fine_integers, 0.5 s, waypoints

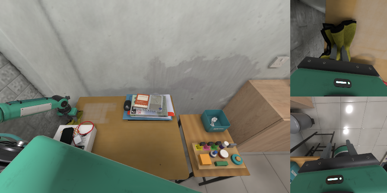R 374 -695 119, 1 1 -100, -89 -46 -1, 50. L 397 642 19, 1 2 -100, 32 -95 -1, 12. Base. Head 17 49. Camera 125 22 777, 63 20 -75, 29 -96 0
37414,-69472,11852,-26751,16267,-64,5002,39698,64191,1888,-30869,-5028,-151,1187,0,0,0,2992,8497

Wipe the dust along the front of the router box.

37599,-69467,11766,-26753,16268,-23,5002,43623,52685,1158,-30964,-5001,-22,638,-1,-22,-2,2971,8497
